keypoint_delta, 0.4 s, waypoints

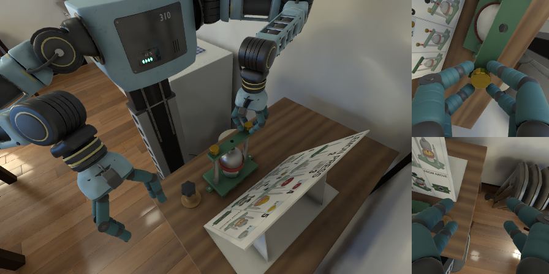R -156 359 144, 39 86 -31, -62 0 -78, 69, tips 19 -43 131, 19 42 131, -19 43 131, -19 -42 131. L 103 416 431, 0 100 0, -89 0 45, 16, tips 19 16 131, 19 -16 131, -19 -16 131, -19 16 131. Base. Camera 620, -5 73 68, 100 7 0

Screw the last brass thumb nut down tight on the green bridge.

R500500500497500497503500504t500500500i500501500m500500500r500499500 L500500500502500464499500535t500500500i500500500m500500500r500500500 B500500500
